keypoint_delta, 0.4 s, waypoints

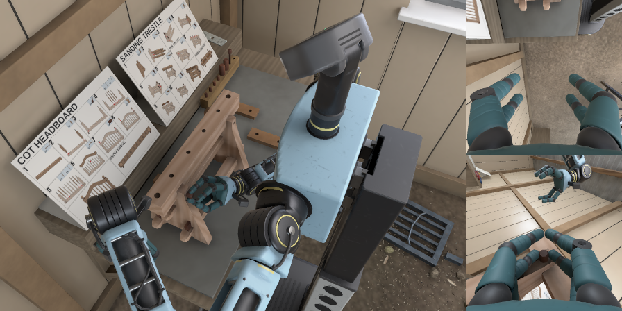R -105 938 565, -70 -46 -55, 22 -87 44, 0, tips 19 -8 131, 19 9 131, -19 14 129, -19 -15 129. L -223 807 344, -9 99 5, 89 10 -45, 72, tips 19 44 131, 19 -44 131, -19 -44 131, -19 44 131. Base. Camera 1201, 0 80 60, 100 0 0

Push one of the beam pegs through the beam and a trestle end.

R553478549484513506495471540t500486500i500514500m500509501r500492501 L500500501504500498496499502t500500500i500500500m500500500r500501500 B500500500
